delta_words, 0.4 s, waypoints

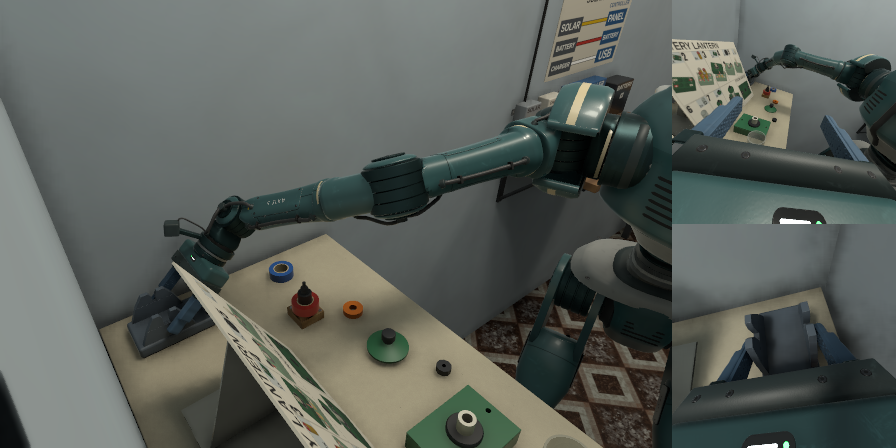R -302 563 583, -60 66 -45, -60 0 80, 80. L 386 334 219, -67 7 73, 73 -7 68, 110. Base. Camera 607, 0 55 84, 100 1 0

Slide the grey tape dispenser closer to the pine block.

R right 1 up 2 cw 1 close 17 B500500500
